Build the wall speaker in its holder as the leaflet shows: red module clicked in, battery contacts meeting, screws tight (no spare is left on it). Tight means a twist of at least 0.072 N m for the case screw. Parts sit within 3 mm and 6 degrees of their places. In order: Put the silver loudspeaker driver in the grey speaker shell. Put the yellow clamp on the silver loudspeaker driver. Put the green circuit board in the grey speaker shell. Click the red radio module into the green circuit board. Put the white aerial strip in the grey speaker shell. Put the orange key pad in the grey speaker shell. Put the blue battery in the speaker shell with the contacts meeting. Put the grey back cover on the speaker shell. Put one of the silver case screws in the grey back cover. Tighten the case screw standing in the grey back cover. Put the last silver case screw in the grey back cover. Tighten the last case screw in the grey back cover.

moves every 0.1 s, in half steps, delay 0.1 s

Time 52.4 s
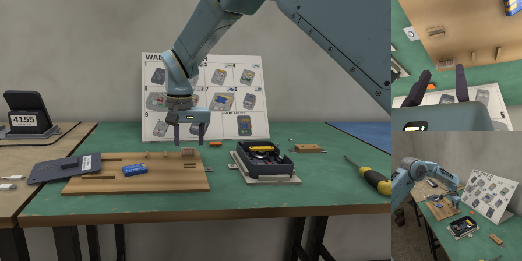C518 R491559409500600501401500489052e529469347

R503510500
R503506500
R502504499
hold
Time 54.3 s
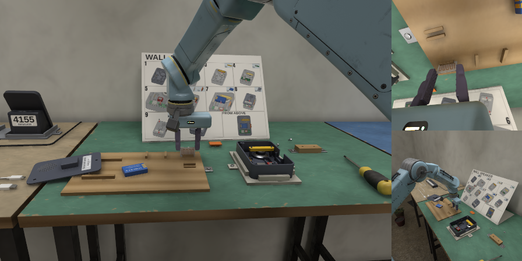C518 R492561409500600501400500490039e528470348

R540444494501544502500
R569470491500576503500
R584484490500588503500
R584488490498590501500
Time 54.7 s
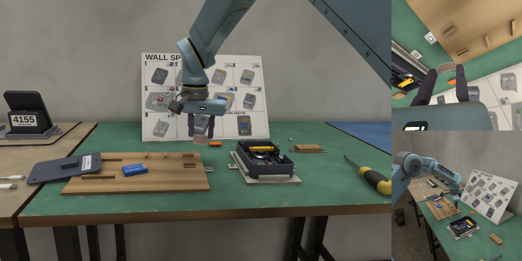C518 R502551408499600502405499530039e532462343

R584488490498592501500e525472483
R584488490498592501500
R585490489498592501500
R578494489498586501500
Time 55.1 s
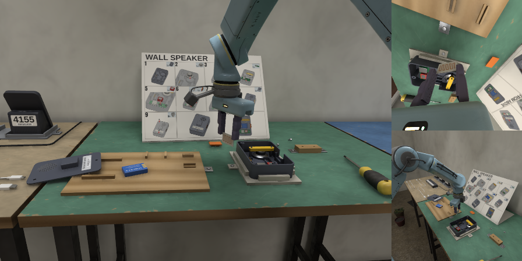C518 R521549406499600501447499585039e537456339

R559506493500566500500
R538518495500542500500
R516516499500518500500
R507506500500506500500
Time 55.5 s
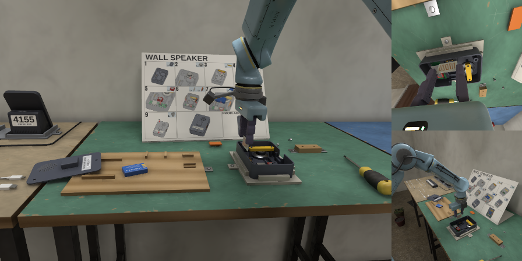C518 R532551405499600501488499599039e539454337

hold
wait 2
R497504500497500500500
R497508500496500498500
R498512501494500499500
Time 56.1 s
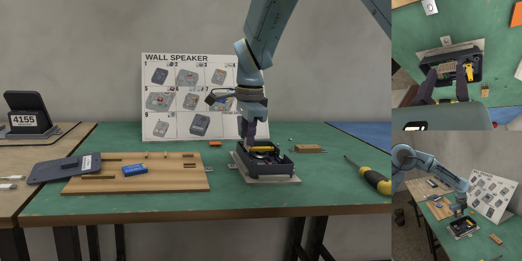C518 R532551405499600500489500599039e539454338

R498510501494500499500
R498512501494500499500
R494512499494498502500
R497510500494498502500
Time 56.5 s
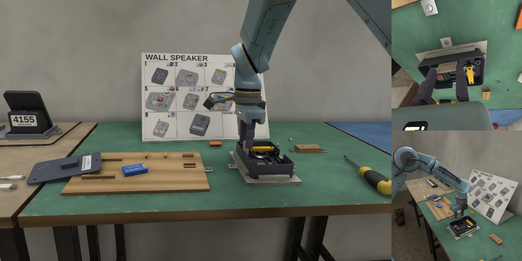C518 R532554405500600496489504599039e538457340

R498508501
R498508501
R497506502500504500500
R498502504501506502500
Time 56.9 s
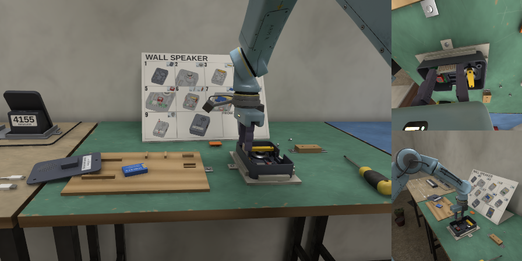C518 R532556405499600493488507599039e538458342

R498500501506504501500
R499502498510502500500
R499504498510498500500
R499508498507498500500
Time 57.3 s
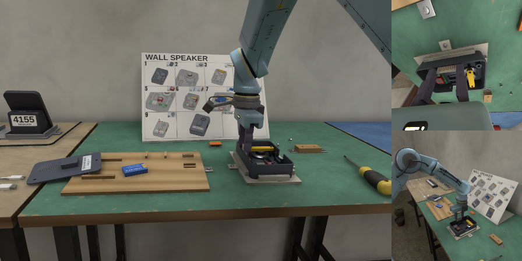C518 R532556405499600497491503600039e537458341

R499508498503498498500
R499508498
hold
R500502500
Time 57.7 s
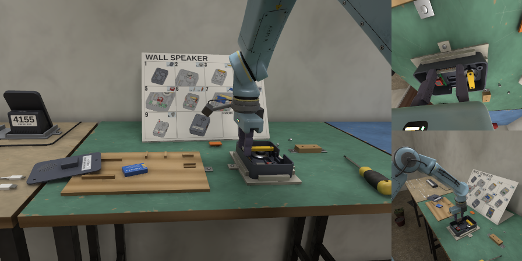C518 R532558405501600500489500599039e536457340

hold
hold
R500500500500500500510
R500500500500500500506
hold
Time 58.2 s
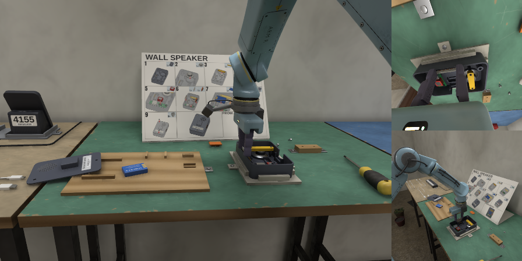C518 R532558405501600500489500599039e536458340

hold
hold
R500500503
R499492506
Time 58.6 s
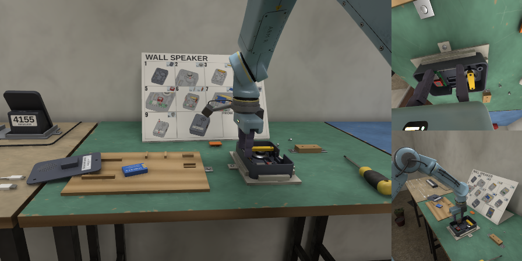C518 R532558405501600500489500599045e536458340

R499470508500494500500
R492458513500480500505
R480474531500452500500
R468498549500428500500
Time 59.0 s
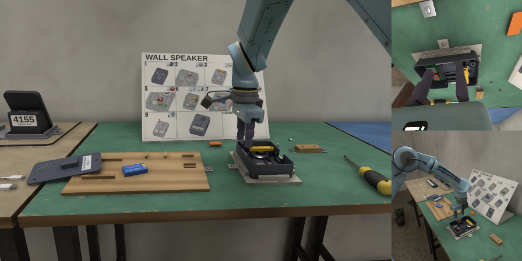C518 R530552407500600500478500597049e537456339

R463508555500420500500
R463508552499418498500
R465508554497418500500
R465510554498418501500
